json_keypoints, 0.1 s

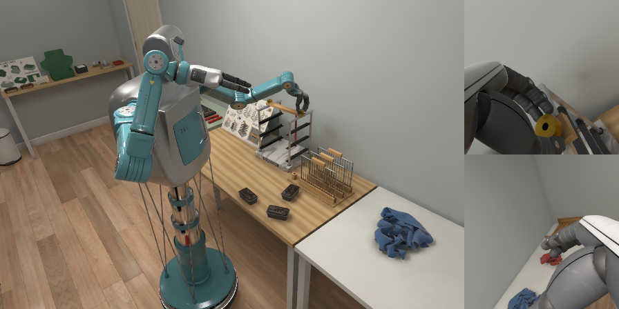R 419 -196 1549, 35 80 -49, 92 -39 1, 96, tips 15 -12 123, 21 106 124, 4 106 125. L 462 578 1127, 1 0 -100, -40 -92 0, 29, tips 16 -25 124, 24 -68 125, 7 -69 125. Base. Camera 803 -1036 1871, -37 77 -52, 92 39 -8
{"right": {"points": [377.4, -292.2, 1608.2, 365.6, -173.7, 1548.3, 472.3, -219.2, 1549.6], "thumb": [15.0, -12.0, 123.1], "index": [21.2, 105.6, 124.3], "middle": [4.0, 106.3, 125.3]}, "left": {"points": [460.1, 578.2, 1246.6, 451.9, 555.4, 1126.5, 471.4, 600.3, 1126.7], "thumb": [15.9, -24.7, 124.2], "index": [23.9, -68.2, 125.0], "middle": [6.7, -69.2, 125.1]}, "base": [0.0, 0.0, 0.000]}

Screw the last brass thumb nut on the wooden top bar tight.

{"right": {"points": [377.5, -292.2, 1608.2, 365.6, -173.7, 1548.4, 472.3, -219.1, 1549.7]}, "left": {"points": [461.2, 577.0, 1246.6, 463.8, 554.1, 1126.6, 459.7, 599.8, 1126.6], "thumb": [14.9, -27.7, 124.2], "index": [23.9, -66.2, 125.0], "middle": [6.7, -66.2, 125.1]}}
